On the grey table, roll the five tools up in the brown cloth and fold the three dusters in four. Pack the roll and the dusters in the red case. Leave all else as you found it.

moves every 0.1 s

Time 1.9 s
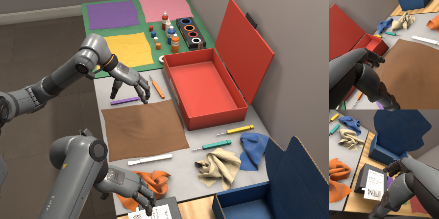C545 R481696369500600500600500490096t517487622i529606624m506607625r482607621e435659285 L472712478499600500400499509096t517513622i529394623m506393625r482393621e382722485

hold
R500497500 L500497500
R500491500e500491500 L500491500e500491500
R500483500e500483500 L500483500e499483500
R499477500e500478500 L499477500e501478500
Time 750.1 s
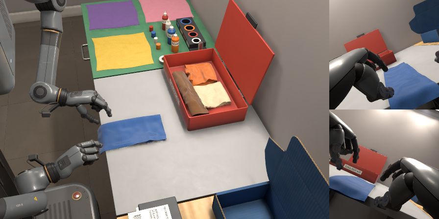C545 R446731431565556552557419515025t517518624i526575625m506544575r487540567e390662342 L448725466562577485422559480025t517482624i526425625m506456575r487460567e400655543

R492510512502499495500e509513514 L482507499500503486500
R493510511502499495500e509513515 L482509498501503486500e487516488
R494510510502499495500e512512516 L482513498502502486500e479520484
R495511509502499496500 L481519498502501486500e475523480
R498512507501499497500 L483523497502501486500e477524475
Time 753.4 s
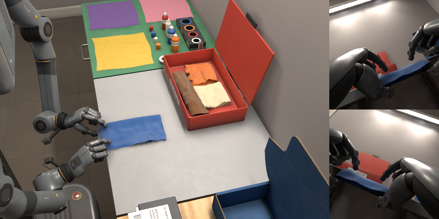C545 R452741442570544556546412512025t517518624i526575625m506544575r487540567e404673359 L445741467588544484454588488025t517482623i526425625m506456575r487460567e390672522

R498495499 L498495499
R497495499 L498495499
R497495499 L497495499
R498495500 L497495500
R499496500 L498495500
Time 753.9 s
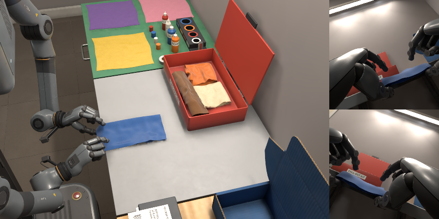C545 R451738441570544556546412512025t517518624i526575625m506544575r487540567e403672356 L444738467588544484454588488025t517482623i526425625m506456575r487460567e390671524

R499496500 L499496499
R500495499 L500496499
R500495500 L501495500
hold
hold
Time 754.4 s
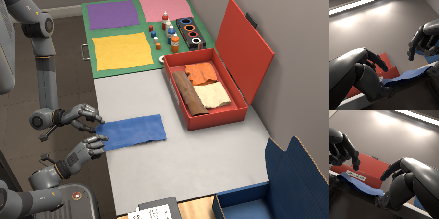C545 R451736441570544556546412512025t517518624i526575625m506544575r487540567e403671354 L444736466589544484454588488025t517482623i526425625m506456575r487460567e390670526

hold
Rt500505500i500496500 Lt500495500i500504500
Rt500506500i500495500
R500499500i500495500 L499499500t500495500i500504500
Rt500505500i500495500 Lt500496500i500504500
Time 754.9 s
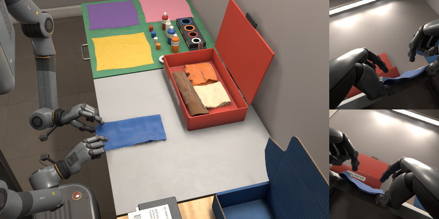C545 R451736441570544556546412512017t517523624i526570625m506544575r487540567e403671354 L444736466589544484454588488018t517477624i526429625m506456575r487460567e390670526

Rt500504500i500495500 L500500500t500496500i500504500
Rt500504500i500495500 Lt500496500i500504500
Rt500504500i500495500 Lt500496500i500504500
Rt500504500i500495500 Lt500496500i500504500
Rt500505500i500495500 Lt500496500i500504500
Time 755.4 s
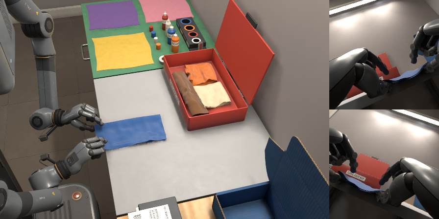C545 R451736441570544556546412512007t517529624i525562625m506544575r487540567e403671354 L444736466589544484454588488009t517471624i525436625m506456575r487460567e390670526

Rt500505500i500495500 Lt500496500i500504500
Rt500505500i500495500 Lt500496500i500504500
Rt500506500i500494500 Lt500496500i500505500
R501500500t500506500i500494500 Lt500496500i500505500
Rt499507499i499494499 Lt500496500i500505500
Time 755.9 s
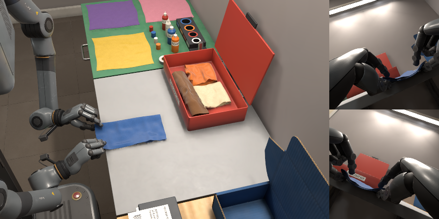C545 R450736441570544556546412512000t517533625i524554625m506544575r487540567e403671354 L444736466589544484454588488000t517465624i524443625m506456575r487460567e390670526

Rt499509499i499494499 Lt500496500i500505500
Rt500509499i500495499 Lt500495500i500505500
Rt500510499i500496499 Lt500495500i500505500
Rt500511498 Lt500495500i500506499
Rt500511497i499494498 Lt500494499i500507498
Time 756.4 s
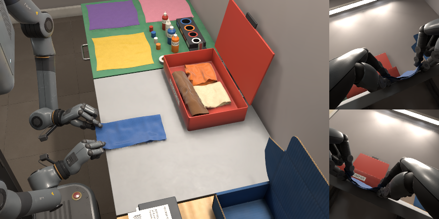C545 R450736441570544556546412512000t517536626i524551625m506544575r487540567e403671354 L444736466589544484454588488000t517462625i524447626m506456575r487460567e390670526

Rt501515495i499489496m500500498r500500498 Lt500492499
Rt501518494i499486494m500500497r500500497 Lt500493498i499507498
Rm500500497r500500497 Lt501490497i499510497m500500497r500500497
Rm500500497r500500497 Lt501491497
R502500500m500500497r500500497 Lm500500497r500500497
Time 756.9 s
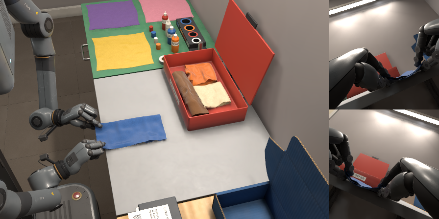C545 R450736441570544556546412512000t516536625i524551625m506544571r487540562e403671354 L444736466589544484454588488000t516462625i524447626m506456572r487460564e390670526

Rm500500497r500500497 L500501500m500500497r500500497
R502501500m500500497r500500497 Lm500500497
R501501500m500500497 L499501500m500500497r500499498
Rm500500497r500501497 L499501500r500499498
R501501500m500500497 L499501499
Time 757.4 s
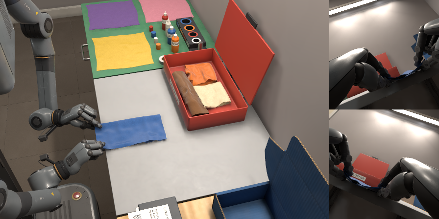C545 R450736441570544556546412512000t516537625i524551625m506544566r487541558e403671354 L443736466589544484454588488000t516462625i524448626m506456568r487459561e390670526

R500501500m500501498
R500502500m500501498r500501499 L500501500t502490497m500500499
R500502499 L499502500
R499502500r500501499 L499503500i499510496
R499502500 L499502500m500500499r500500499
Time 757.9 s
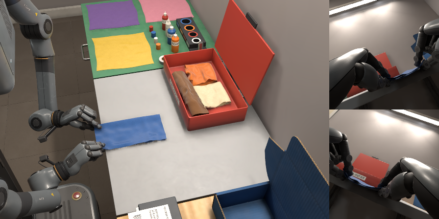C545 R449737441570544556546412512000t515538625i524551625m506545563r486542556e403671355 L443737466589544484454588488000t516461624i524447626m506456567r487459560e389671525

R499502500t503515495i499488495 L499502500t502490497
R499503500t503512497i499491497 L498502499t502490497i499511496
R498503500t503510497i500492497m500500502r500500502 L499503499m500500499r500499499
R498502499m500500503r500499503 L499503500
R499502499 L499502500t502489497
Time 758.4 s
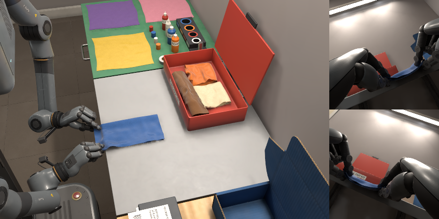C545 R449738441570544556546412512000t515537625i524551625m506545566r487542558e403672356 L442739466589544484454588488000t516461624i524447626m506456566r487458559e389671524

R500502500m500500502 Li499512496m500499499r500500499
Rr500500501
hold
Lt502487496m500500499r500500499
Li499511496
Rm500499501 Lt503487496m500500499
Li499512496r500499499
Lt503487496
Lt503487496
Lt503487496
Li499513495
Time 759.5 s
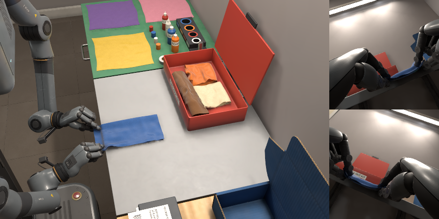C545 R449739441570544556546412512000t515537625i524551625m506544568r487542560e403672356 L442739466589544484454588488000t515461624i524448625m506455564r486457556e389671524

R500498500 L500499500t503486496
R500496500 L500496500
R500493500500500501500 L500493500500500501500i499513495
R500490500500500502500 L500490500499500502500t503485495
R501487500499500503500 L500488500499500503500i499514494
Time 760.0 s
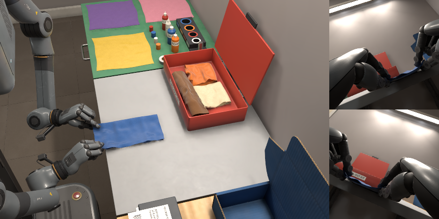C545 R449735441569546556548413513000t515537625i524551625m506544568r487542560e402670353 L442735466587546484452587488000t514461625i524449625m506455564r486457556e389670527

R501487501499500504500 L501487501499500504500
R502487501499500505500 L502487501499500505500
R503487501499500505500 L503487500499500505500e507490514
R503488500499500505500 L503488501499500504500
R502490500499500504500 L502491501499500503500
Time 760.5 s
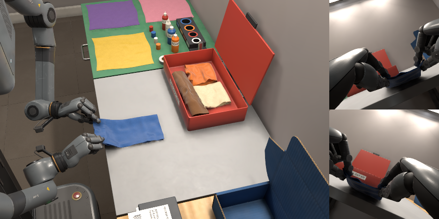C545 R450729441564554555556418515000t515537625i524551625m506544568r487542560e401666346 L443729466583553483445582486000t514460624i524448625m506455564r486457556e392665534

R501493500 L502494500499500502500
R501496500500500501500e496498498 L501496500
hold
L500499500500500500500
L500500500
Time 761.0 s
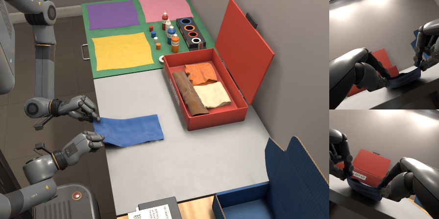C545 R450727441563555555557419515000t515537625i524551625m506544568r487542560e400665344 L443727466582554482444581485000t514460624i524448625m506455564r486457556e392664536

hold
R501499500 L500499500500500501500
R502497500500500501500 L502497500
R504494501499500502500 L504494501500500502500
R507489501499500504500 L507488501499500504500
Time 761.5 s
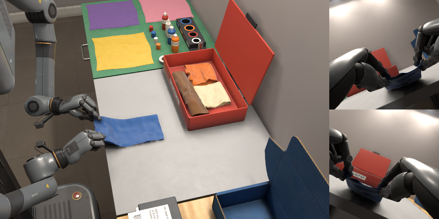C545 R451725441562557554559421516000t515537625i524551625m506544568r487542560e400664344 L445725466581556482441580485000t514460624i524448625m506455564r486457556e392662537

R510484501499500505500 L510484501498500505500
R512481501498500506500 L512481501498500506500
R514479500498500507500 L514479501499500507500
R515478500499500507500 L514479501499500507500e509484514
R514479500499500506500 L514479500498500506500
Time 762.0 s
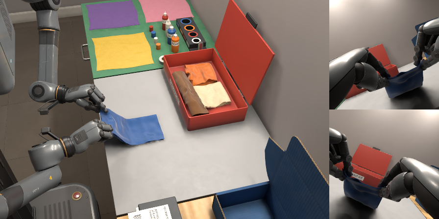C545 R459715442554566553568429518000t515537625i524551625m506544568r487542560e401659337 L452715467573565480432571483000t514460624i524448625m506455564r486457556e396655545

R514479499498500506500 L514479499498500506500
R515479499498501507500 L515479499498500507500
R514480498498501507500 L515479498498500507500
R514480498499500506500 L515479498499500506500
R515480497499500506500 L514480497499500506500e508486506
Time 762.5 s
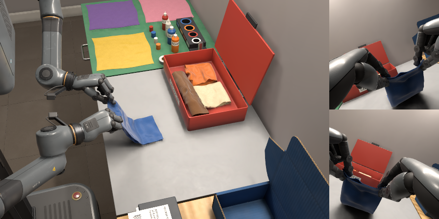C545 R466704441545574550577439520000t515537625i524551625m506544568r487542560e399655333 L460704466564573478423561480000t514460624i524448625m506455564r486457556e398647551

R516480496498500506500 L515480496498500506500e510487505
R516480495498500506500 L516481496498500506500
R515481495499501506500 L515481495499500506500
R515481494499501506500 L515481494499500506500
R516481493498500506500 L515481494498500506500
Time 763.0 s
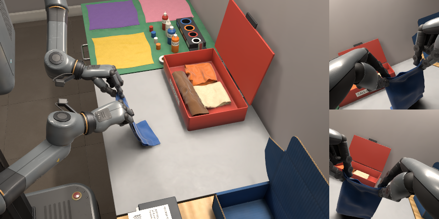C545 R475693438536580548584450522000t515537625i524551625m506544568r487542560e400652331 L468693463555580475416551479000t514460624i524448625m506455564r486457556e403641553

R516482493498500506500 L516481493498500506500e512490500
R516482492499501506500 L516482492499500506500e514490498
R516483492499501505500 L516483491499500505500e514493496
R516484491498500504500 L515484490499500504500
R515484490498500504500 L516484489499500504500
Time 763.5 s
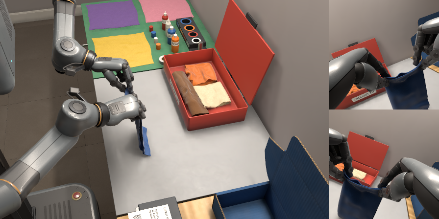C545 R484684433528585545588459523000t515537625i524551625m506544568r487542560e412643325 L476684458546584473412541477000t514460624i524448625m506455564r486457556e410637551

R515485488499500504500 L516484489499500504500
R515486487499500504500 L515485487499500504500
R515486485499501504500 L514487485499500504500e518495489
R513488483499501504500 L513488483499500504500e519496487
R510490482499500504500 L510490482499500504500e517499486
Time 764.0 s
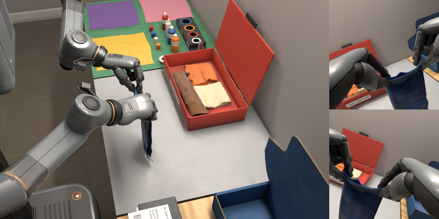C545 R491677425521588543591467523000t515537625i524551625m506544568r487542560e419628320 L484677450539587471409533477000t514460624i524448625m506455564r486457556e419635546

R508492483 L508492482e515501486
R505495485500500501500 L505495485500500501500
R503498489500500501500 L503497490
R501499494 L501499494
hold
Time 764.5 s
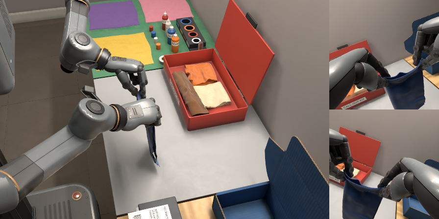C545 R493675419519588543592469524000t515537625i524551625m506544568r487542560e418618317 L487675444538588471408532477000t514460624i524448625m506455564r486457556e425636540

L500500500
hold
hold
hold
hold
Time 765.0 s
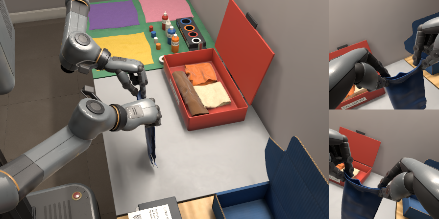C545 R493675419519588543592469524000t515537625i524551625m506544568r487542560e418618317 L487675444538588471408532476000t514460624i524448625m506455564r486457556e425636540

hold
L500499500500500501500
hold
L500500500
hold
